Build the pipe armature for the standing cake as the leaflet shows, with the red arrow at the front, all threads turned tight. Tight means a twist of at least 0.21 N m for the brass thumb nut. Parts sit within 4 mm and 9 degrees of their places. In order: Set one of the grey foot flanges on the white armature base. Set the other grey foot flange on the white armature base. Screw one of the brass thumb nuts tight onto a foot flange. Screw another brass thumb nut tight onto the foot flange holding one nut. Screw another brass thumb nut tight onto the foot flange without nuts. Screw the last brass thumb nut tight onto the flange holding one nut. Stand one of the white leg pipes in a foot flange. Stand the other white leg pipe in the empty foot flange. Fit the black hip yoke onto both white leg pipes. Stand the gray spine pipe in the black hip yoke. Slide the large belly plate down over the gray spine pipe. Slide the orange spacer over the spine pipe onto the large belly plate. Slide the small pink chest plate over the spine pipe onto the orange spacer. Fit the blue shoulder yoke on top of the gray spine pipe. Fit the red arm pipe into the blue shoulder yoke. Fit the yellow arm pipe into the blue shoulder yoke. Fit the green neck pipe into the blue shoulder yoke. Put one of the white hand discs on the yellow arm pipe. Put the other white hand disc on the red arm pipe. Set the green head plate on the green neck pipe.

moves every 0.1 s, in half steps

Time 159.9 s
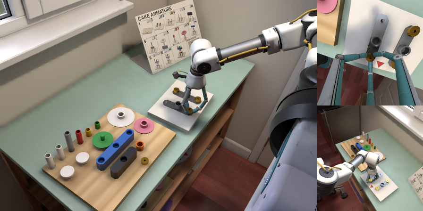C543 R549696456500600499570500571020t500484698i515508699m486510699e627580428

R501496497500536500500i464484483m529477484
R501496497500532500500
R501496497500528500500
R501496497500526500500
R501496497502526499500t500525490i463486483m528475484
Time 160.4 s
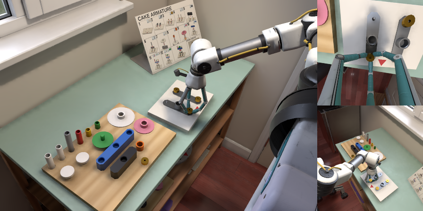C543 R549696456500600499583501556020t500484698i516507699m487510698e627581428

R501496497502524499500
R501496497500522500500
R501496497500520500500
R501496497500518500500
R501496497500518500500i462487483m527474484
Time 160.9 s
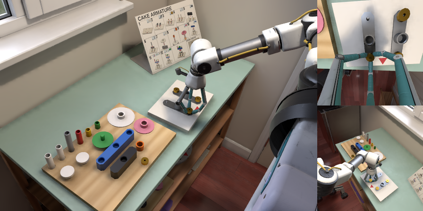C543 R549696456500600500590500544021t500483698i516507699m487510698e627581428

R501496497500516500500
R501496497500514500500
R501496497500512500500t501525491i462488483m526473484
R501496497500510500500
R501496497500510500500
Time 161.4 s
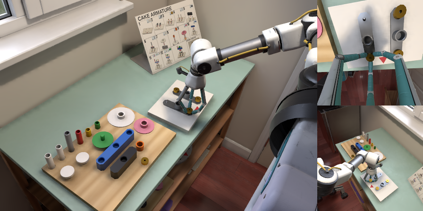C543 R549696456500600500593500536021t500483698i516507699m487510698e627581428

Rt501525491i461489483m526472484
hold
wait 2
Rt501519494i471489489m520478489
Rt500507498i489497497m507492497
Rt500499500i500501500m499500500
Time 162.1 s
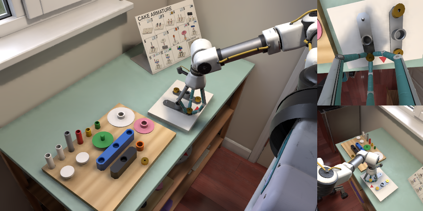C543 R550696456500600500594500534022t500482699i517507699m487510699e627581428

Ri501501500m499501500
Rt500499500i501501500m498500500
Rt500498500i501502500m498500500
Rt500497500i502502500m497501500
hold
Rt500498500i502502500m497501500
